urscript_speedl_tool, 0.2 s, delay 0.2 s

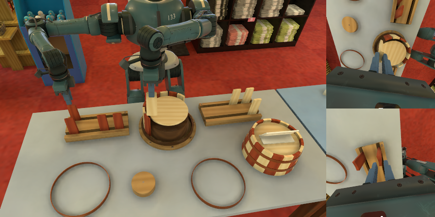R -397 676 734, 1 100 0, -15 0 99, 19. L -34 534 623, 0 100 2, -2 -2 100, 10. Base. Camera 830, 1 70 71, 100 -1 0

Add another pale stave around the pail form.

speedl(in_tool([0.000, 0.003, -0.001, 0.00, 0.00, 0.00]), a=5) # right
rq_move(211) # right
speedl(in_tool([-0.004, -0.001, 0.278, -0.01, -0.01, 0.90]), a=5) # left
rq_move(255) # left
set_base([0.000, 0.000, 0.00])
